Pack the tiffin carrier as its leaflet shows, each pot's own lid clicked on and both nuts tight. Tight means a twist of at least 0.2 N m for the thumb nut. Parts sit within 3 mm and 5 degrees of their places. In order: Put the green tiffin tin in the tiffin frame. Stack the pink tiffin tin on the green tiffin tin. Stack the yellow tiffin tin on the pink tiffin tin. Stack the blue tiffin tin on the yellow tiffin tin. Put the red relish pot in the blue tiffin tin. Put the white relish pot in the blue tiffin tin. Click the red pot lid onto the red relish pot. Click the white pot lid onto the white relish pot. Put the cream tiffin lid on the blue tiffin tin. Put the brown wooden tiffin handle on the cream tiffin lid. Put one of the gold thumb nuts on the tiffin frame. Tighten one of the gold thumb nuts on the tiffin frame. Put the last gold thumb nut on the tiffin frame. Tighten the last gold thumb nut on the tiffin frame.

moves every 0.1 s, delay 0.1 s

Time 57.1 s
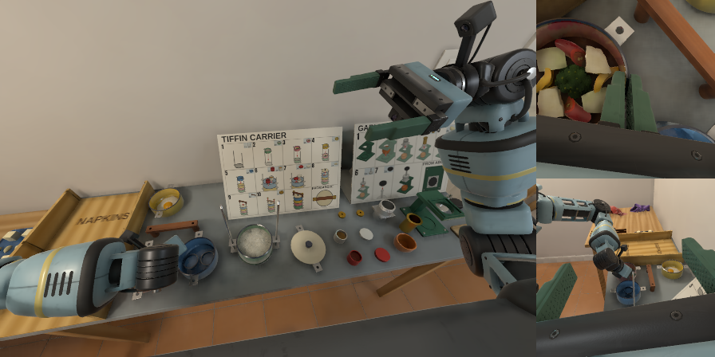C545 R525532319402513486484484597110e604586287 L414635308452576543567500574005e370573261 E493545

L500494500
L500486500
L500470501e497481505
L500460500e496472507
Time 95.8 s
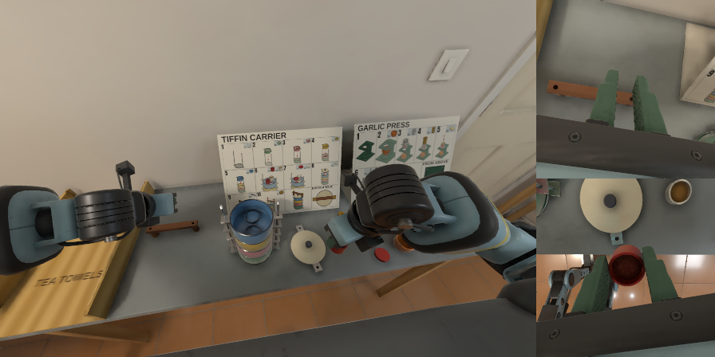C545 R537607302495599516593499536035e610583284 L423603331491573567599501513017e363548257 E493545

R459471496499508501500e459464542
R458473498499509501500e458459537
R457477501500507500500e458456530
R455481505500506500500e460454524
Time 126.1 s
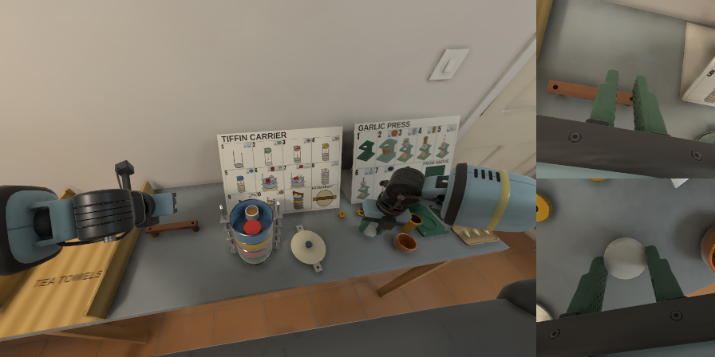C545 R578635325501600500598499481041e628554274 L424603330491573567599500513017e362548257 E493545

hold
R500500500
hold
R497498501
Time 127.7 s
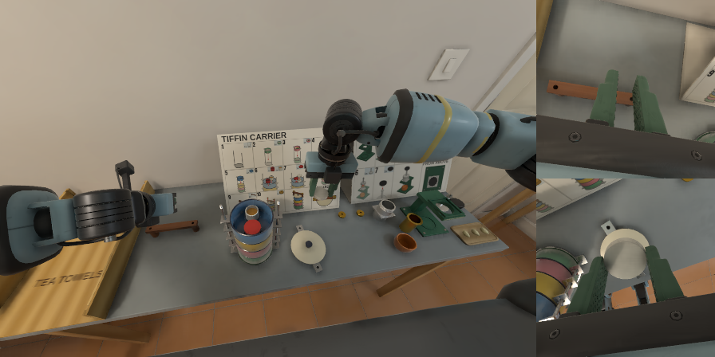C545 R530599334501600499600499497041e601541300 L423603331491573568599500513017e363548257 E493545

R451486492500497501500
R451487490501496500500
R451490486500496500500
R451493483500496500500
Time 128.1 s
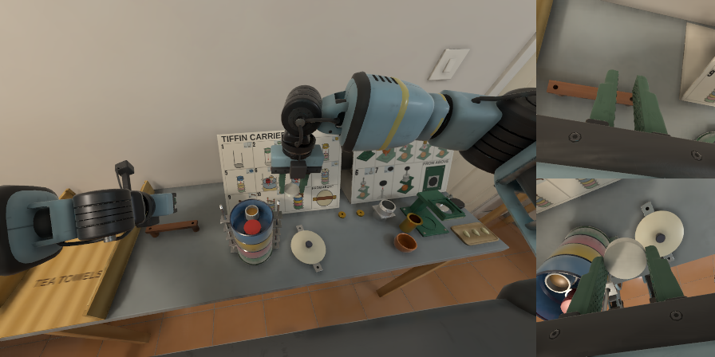C545 R508593330501600500600499502041e584536307 L423603330491573567599500513017e363548257 E493545

R450495482500496500500
R453499482500497501500
R466511487500498501500
R480522492
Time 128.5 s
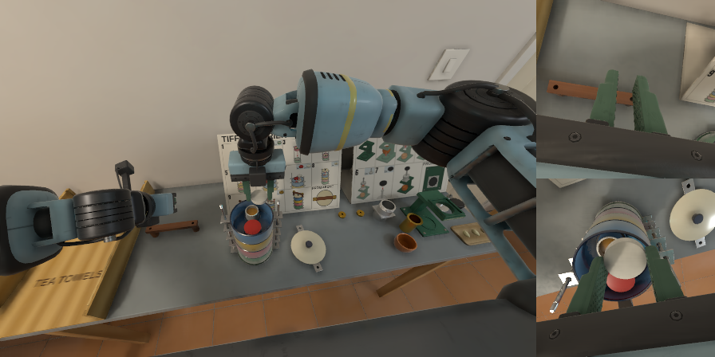C545 R490591323501600500600499507041e565535311 L424603330491573567599500513017e363548257 E493545

R492517497500499500500
R498506499
hold
hold
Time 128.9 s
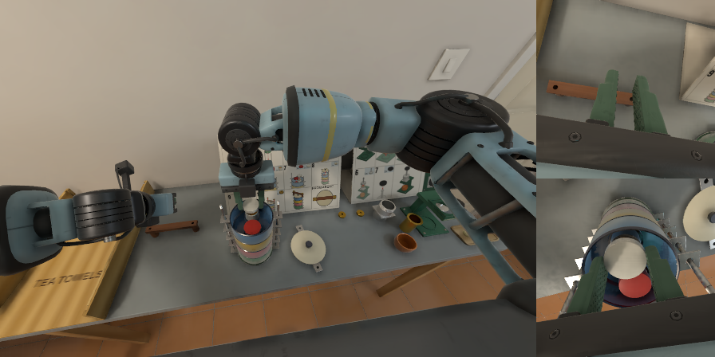C545 R484597321501600500600499508041e560538311 L424603330491573567599500513017e363548257 E493545

hold
hold
hold
R501500501
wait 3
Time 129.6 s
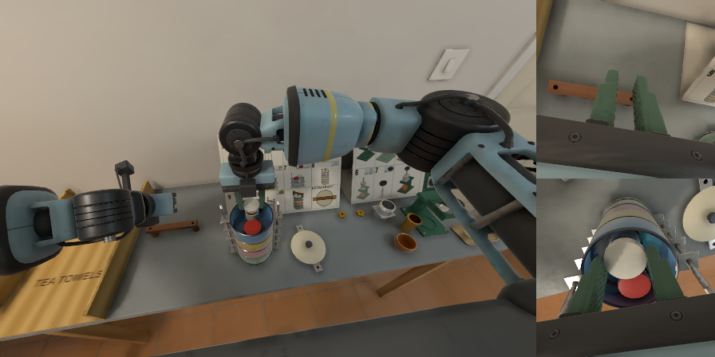C545 R484597321501600500600499508041e560538311 L424603330491573567599500513017e363548257 E493545

R500506499
R500512499
R500512500
R500508500
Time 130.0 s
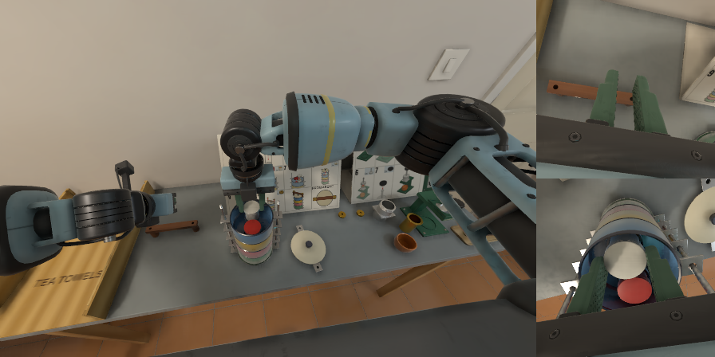C545 R484600321501600500600499508041e560539312 L424603330491573567599500513017e363548257 E493545

R500507500
R500508500
R500508500
R500509500
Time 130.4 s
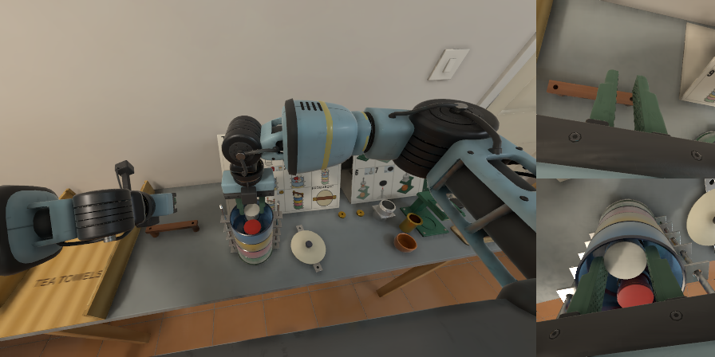C545 R484603321501600500600499508041e560541312 L424603330491573567599500513017e363548257 E493545

R500510500499500500500
R500508500
R500503500
R500497500e501493499
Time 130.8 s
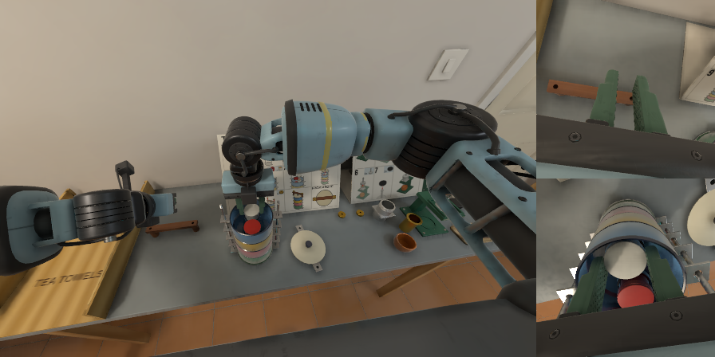C545 R484604322501600500600499508041e560541312 L423603330491573567599500513017e362548257 E493545

R500491500e501491499
R500486500
R501491499
hold
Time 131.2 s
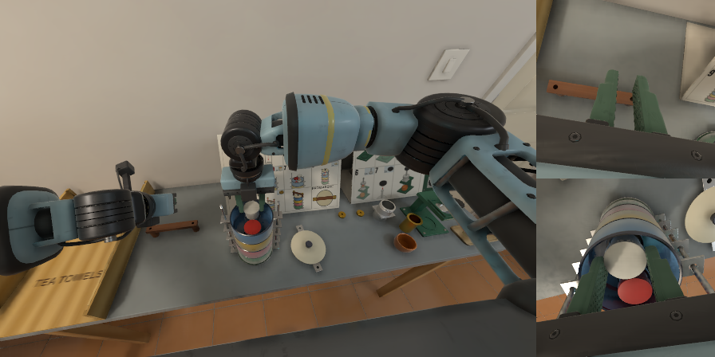C545 R484600321501600499600499508041e560539312 L424603330491573567599500513017e363548257 E493545

hold
hold
R500504500
R500508500
R500510500
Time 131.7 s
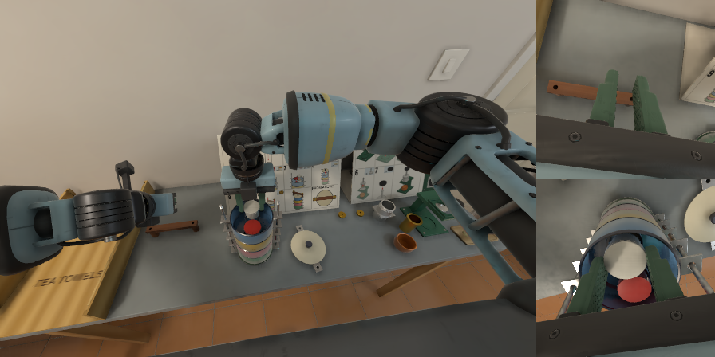C545 R484600321501600499600499508041e560539312 L424603330491573568599500513017e363548257 E493545

R500510500
hold
R500502500
hold
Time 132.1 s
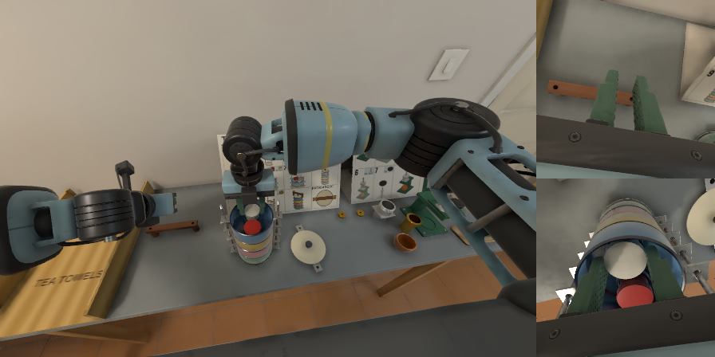C545 R484604321501600499600499508041e560541312 L423603330491573568599500513017e363548257 E493545

hold
R500502500500500500510
R500502500500500500505
hold
hold
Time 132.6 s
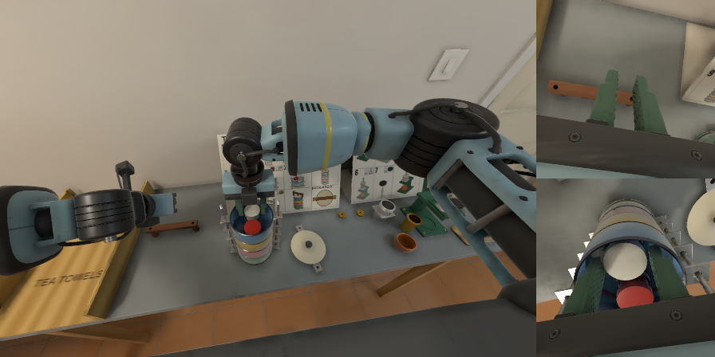C545 R484604321501600499600499508046e560541312 L423603330491573567599500513017e363548257 E493545

R500494500
R500484500
R500472500
R500463499
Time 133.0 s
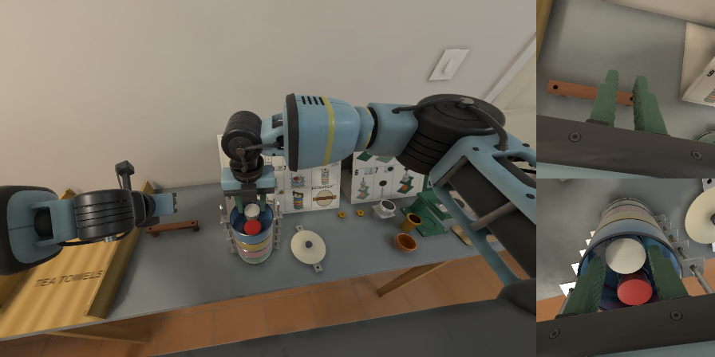C545 R484601321501600499600499508046e560539312 L424603330491573567599500513017e363548257 E493545

R504464489503501500500
R511475472508504499500
R517488460512506499500
R522498456514506499500
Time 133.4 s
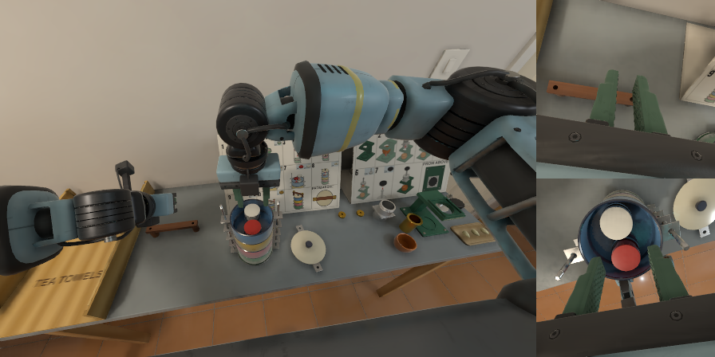C545 R487586313501600508600498504046e563531310 L424603330491573567599500513017e363548257 E493545

R526510464515507498497
R531521478515508498500
R533530492515507499500e509501499
R535535501516507499500 Le500499500
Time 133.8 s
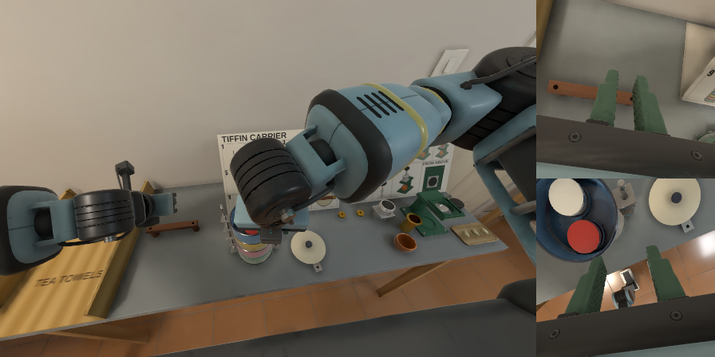C545 R499592301505595530600497493043e568525309 L424603330491573568599500513017e363548257 E493545

R535537507515507499500
R534538511515507499500
R535542512514507498497
R534539513514506499500
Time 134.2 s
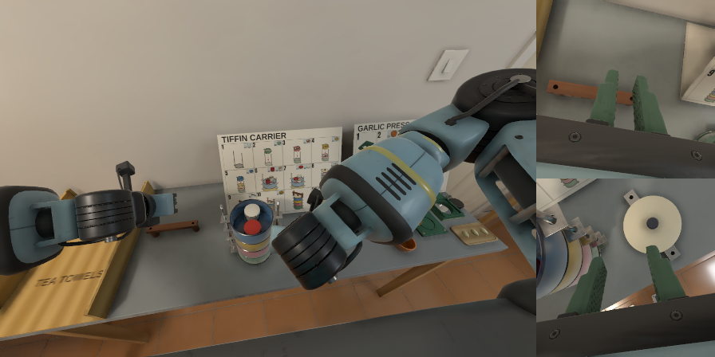C545 R514609304511586551598498482041e571531310 L423603331491573567599500513017e363548257 E493545

R529539514511505499500
R521540516508504499500e506527502
R513531514505502499500e502518501
R505514506
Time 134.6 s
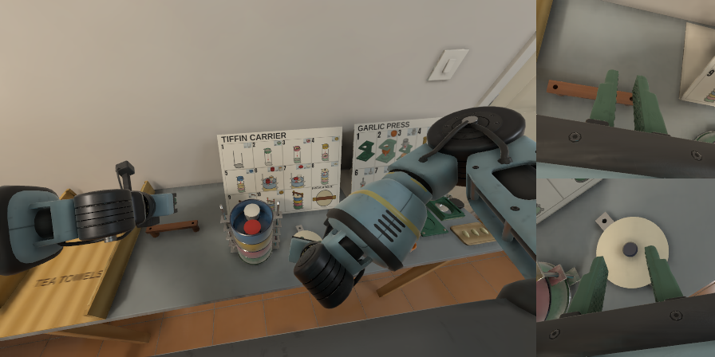C545 R526626310516577562597500475040e574544310 L423603330491573567599500513017e362548257 E493545

R501503501
hold
hold
R500511505
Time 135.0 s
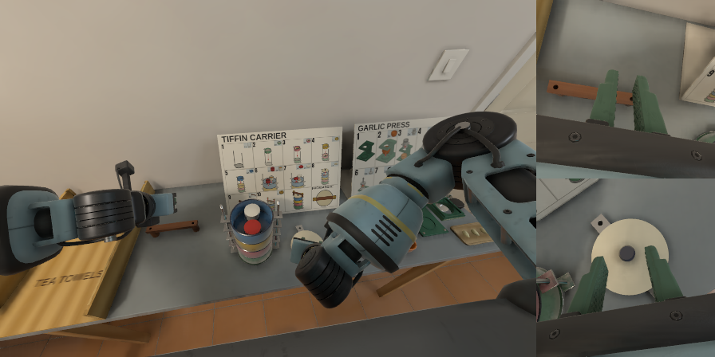C545 R527628311516576563597500475040e575546311 L424603330491573568599500513017e363548257 E493545

R501521510
R502523511e504519498
R501519510501501500500e507520498
R501516508e505517498
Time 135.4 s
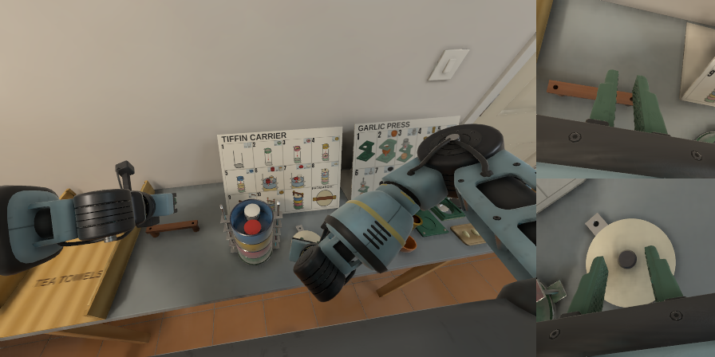C545 R527636315517576562597499475040e576551310 L424603330491573567599500513017e363548257 E493545

R501513506
R501507503
hold
hold
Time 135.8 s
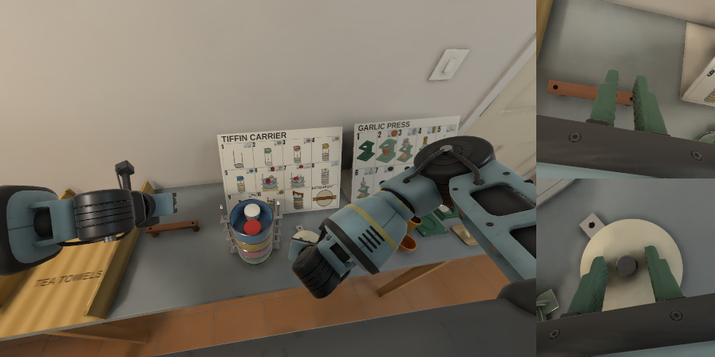C545 R528640317517576563597500475040e577556309 L424603330491573567599500513017e363548257 E493545

R500500500500500500460
hold
hold
hold
hold
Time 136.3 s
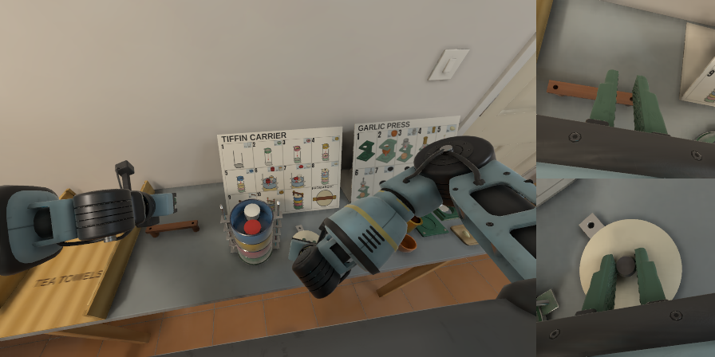C545 R528640317517576563597499474021e577556309 L424603330491573567599500513017e363548257 E493545

hold
hold
hold
R499500500
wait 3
R500494500
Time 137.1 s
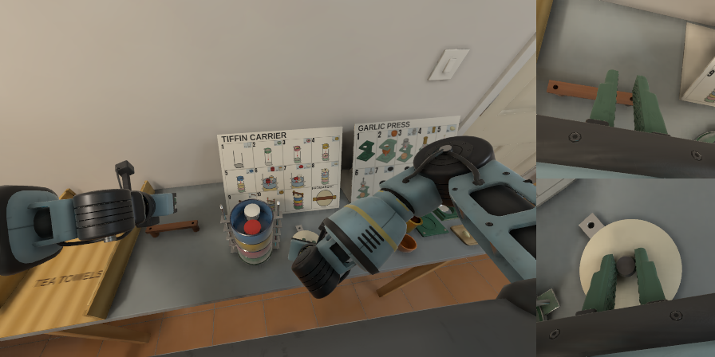C545 R527640317517576563597499474021e577556310 L424603330491573567599500513017e363548257 E493545

R500486500
R500471500
R501461500e508472499
R500472499
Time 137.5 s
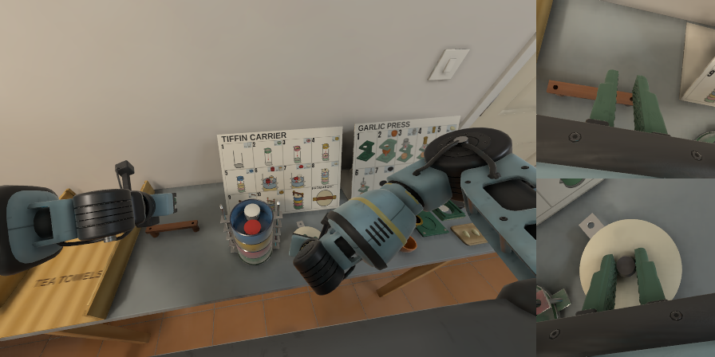C545 R527631317517576563597500475021e579552309 L424603330491573567599500513017e363548257 E493545

hold
hold
R500500501
hold
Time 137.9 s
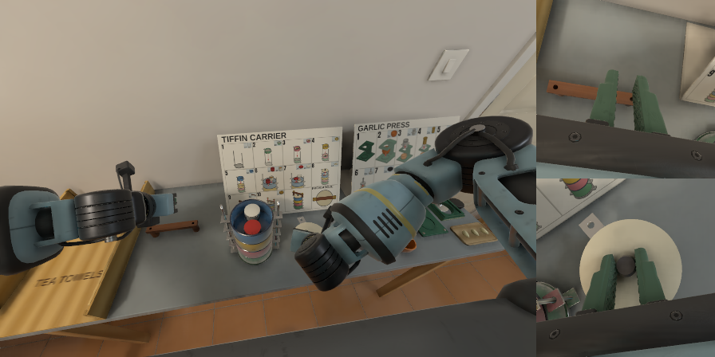C545 R527627317517576563597500474021e580547309 L423603331491573567599500513017e363548257 E493545

hold
R495482512500493500500
R489464524500486500500
R486457527500483500500e519459490
R485459525500483500500e517463488
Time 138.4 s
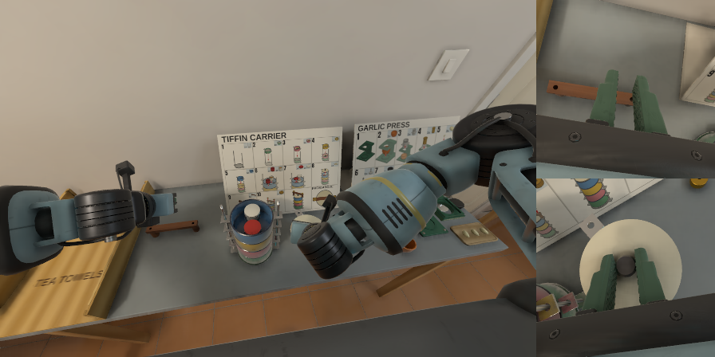C545 R525619322511576564599499484021e584540308 L424603331491573568599500513017e363548257 E493545

R484460523500482500500e517468487
R483463521500482500500e515473487
R483468517500482500500e513479488
R481464516501483501500
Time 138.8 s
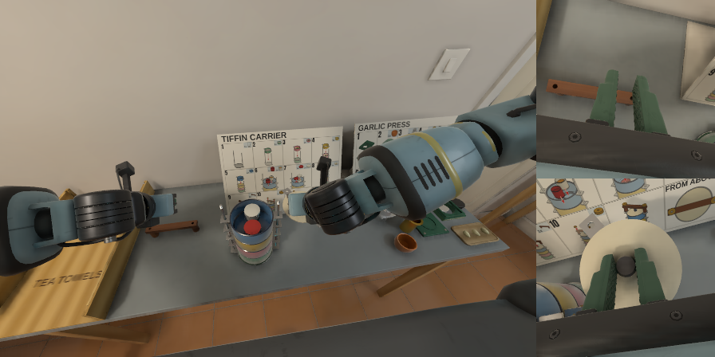C545 R518602331494577564599499511021e591526302 L424603330491574567599500513017e363548257 E493545

R481472511500483500500
R481474508500482500500
R480477504500482500500e503487493
R480481502500483500500e500488495
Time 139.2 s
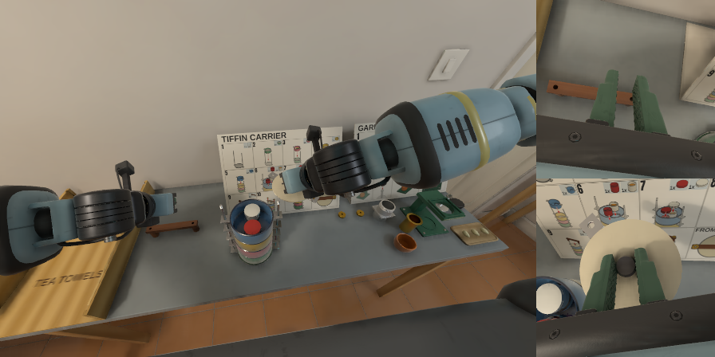C545 R510589337477576560593499537021e594519298 L423603330491573567599500513017e363548257 E493545

R480484499500483500500e500491496
R480486497500482500500e500493497
R482487495500482500500e500494497
R482487492500482501500e499494497
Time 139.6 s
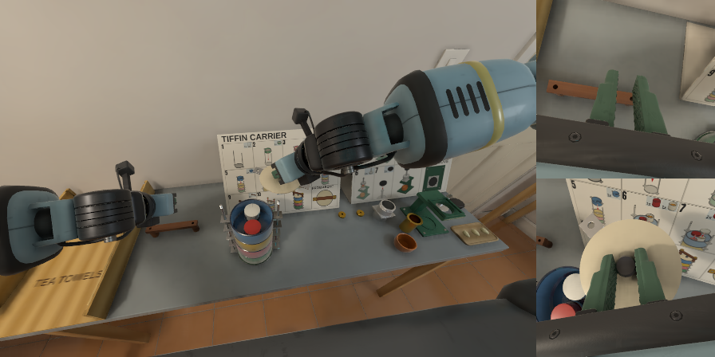C545 R502583337464577553582499557021e594514297 L424603330491573567599500513017e363548257 E493545

R478490486500482500500e495495500
R475488480500483500500e491493501
R474492472500483500500e490494502
R477498468500483500500e490498503
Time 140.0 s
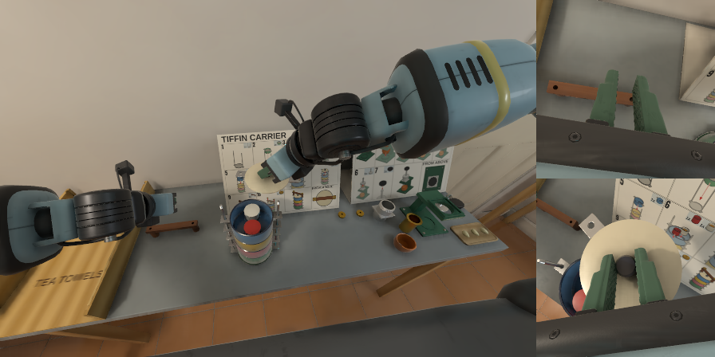C545 R492577332450577540561499579021e592511296 L423603331491573568599500513017e363548257 E493545

R482507472500486500500e491502505
R487514480500490500500e492507507
R493510489e495503504
hold
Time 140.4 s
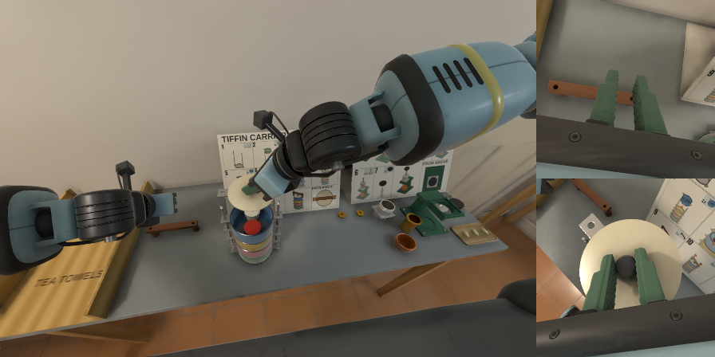C545 R483579320443577529544499590021e588512298 L424603331491573568599500513017e363548257 E493545

R500499499500500501500
hold
hold
R500500501
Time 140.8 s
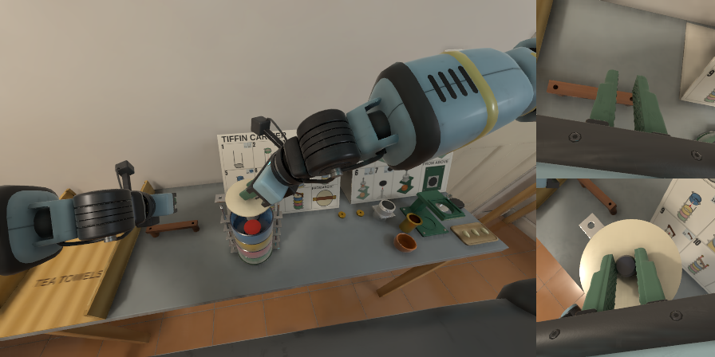C545 R483580319442576528543499590021e587512299 L424603330491573567599500513017e363548257 E493545

hold
R500500501
hold
hold
hold
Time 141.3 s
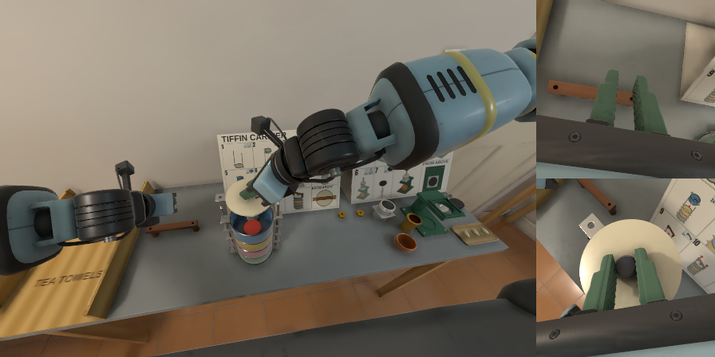C545 R483580319442576528543499590021e587512299 L423603330491573567599500513017e363548257 E493545

R501502495
R501503490
R501503492
R500503497
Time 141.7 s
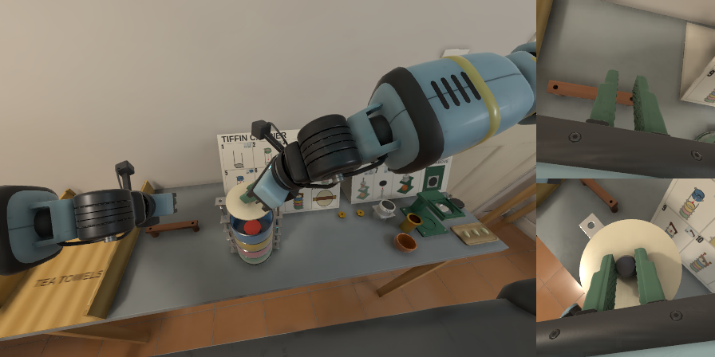C545 R483581317442576528543499590021e587513299 L423603330491573567599500513017e363548257 E493545

R500503500
R500503500
R500504500
R500506500
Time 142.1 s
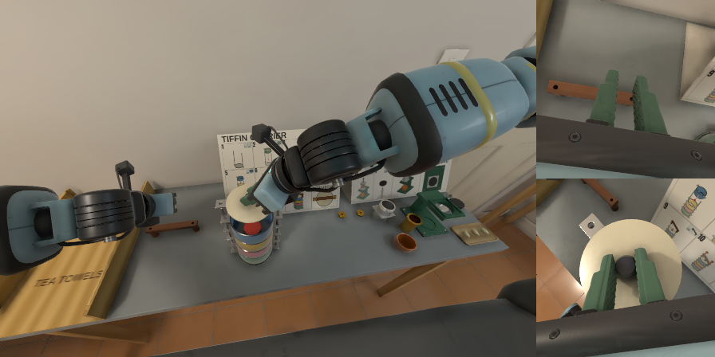C545 R483582317442576528543499590021e587514299 L424603330491573567599500513017e363548257 E493545

R500507500
R500506500
R500504500
hold
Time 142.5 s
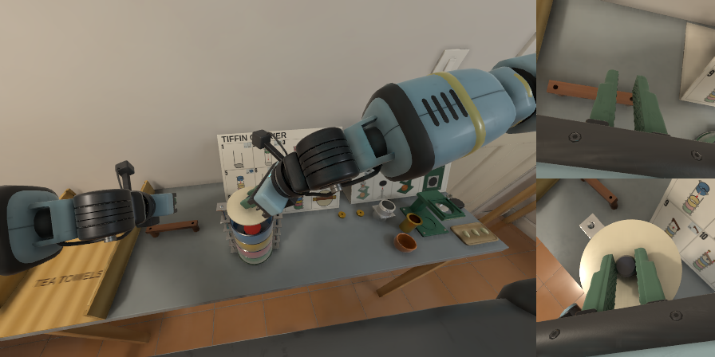C545 R483585317442576528543499590021e587516300 L424603330491573567599500513017e363548257 E493545

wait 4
R500499499
hold
hold
hold
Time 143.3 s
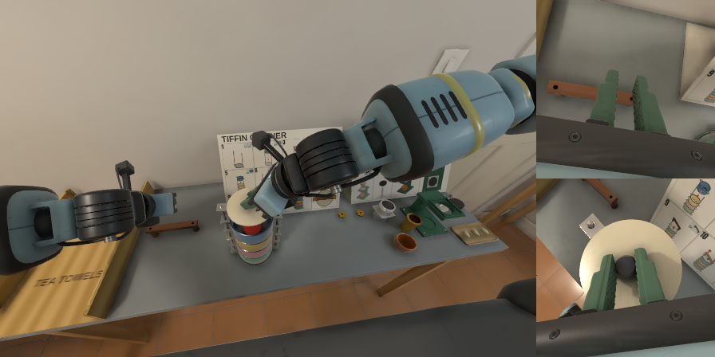C545 R483585316442576528543499590021e587516300 L424603330491573567599500513017e363548257 E493545

R500504500
R500509500e499502502
R500516500
R500518500
R500513500
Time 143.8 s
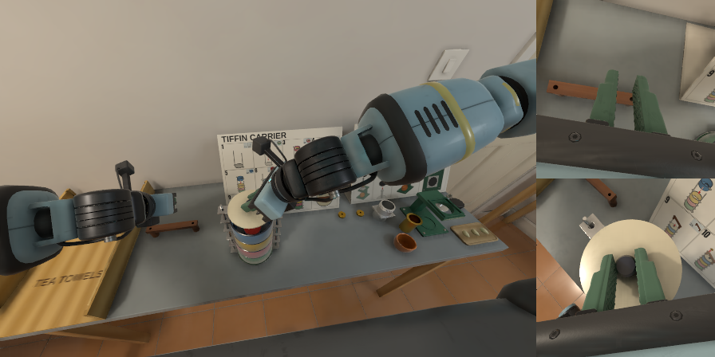C545 R483589316442576528543499590021e586518302 L423603330491573568599500513017e363548257 E493545

hold
hold
hold
R500504500
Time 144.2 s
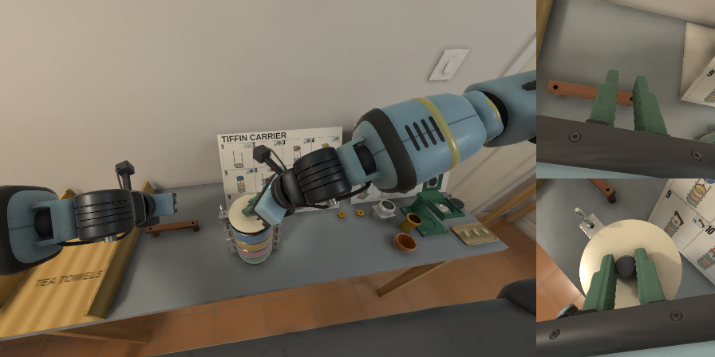C545 R483592316442576528543499590021e586521303 L424603330491573567599500513017e363548257 E493545

R500508500
R500509500
R500506500
hold
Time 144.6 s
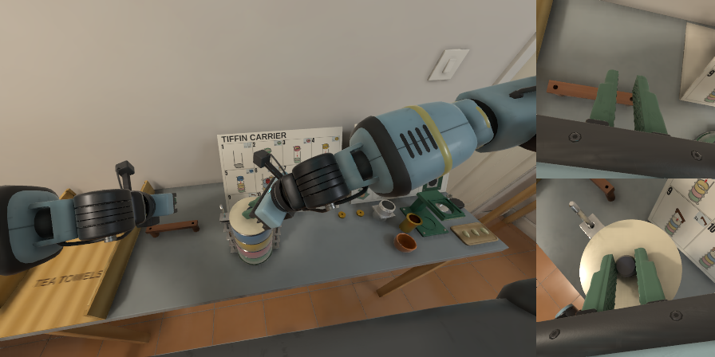C545 R483595316442576528543499590021e586523304 L424603330491573567599500513017e363548257 E493545

hold
hold
R500500500500500500514 L497502501501507499503
R501499499 L494505501501515499504
R505492497e505491495 L492507500500518500500
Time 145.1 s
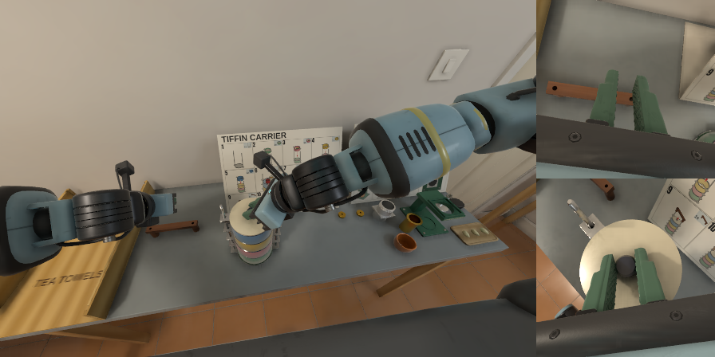C545 R483596316442576528543499590023e586524304 L423603331494573568600500509018e361548255 E493545

R510483497e511484490 L493506500500519500500
R517474504500501501500e519480484 L494505500500519499500
R522471514500502501500 L494505499500518499504
R523479528 L494505500501518499500
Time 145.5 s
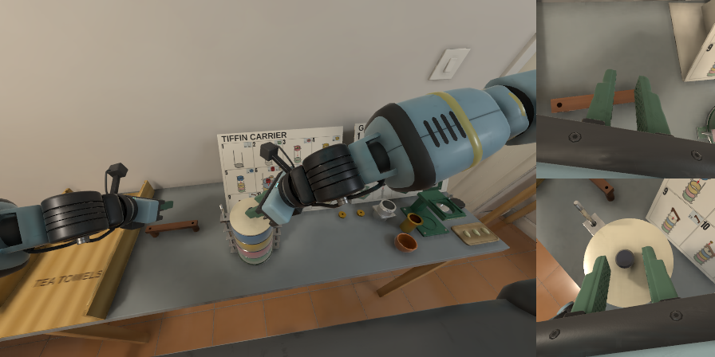C545 R486590315442576528543499590035e591518300 L421605331511573568599500485021e356548245 E493545

R523493538500502500500 L493507499500518499500e496495488
R530505537500503501500 L493506500500518499500e497493491
R538514529501503501500 L493505500501518500504e497494492
R541519521501503501500e533527488 L494505498501517500500e498496495
